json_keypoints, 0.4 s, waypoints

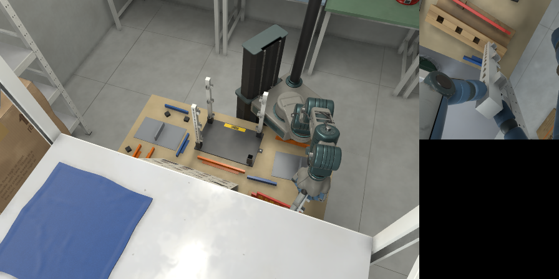R 464 -385 409, 0 0 -100, 99 16 0, 13, tips 0 -17 156, 97 0 156, 0 16 157, -108 0 151. Base. Camera 626 -888 1481, -44 30 -85, 62 78 -4
{"arm": {"points": [463.6, -384.4, 529.4, 447.5, -387.4, 409.4, 480.5, -381.9, 409.5], "thumb": [0.0, -16.8, 156.0], "index": [97.5, 0.0, 155.7], "middle": [0.0, 15.6, 156.6], "ring": [-108.5, 0.0, 150.6]}, "base": [0.0, 0.0, 0.000]}

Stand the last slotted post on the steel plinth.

{"arm": {"points": [415.0, -376.4, 546.4, 405.4, -373.7, 426.4, 424.8, -379.9, 426.4], "thumb": [0.0, 2.5, 145.0], "index": [97.1, 0.0, 155.8], "middle": [0.0, -13.2, 136.6], "ring": [-108.8, 0.0, 150.4]}}
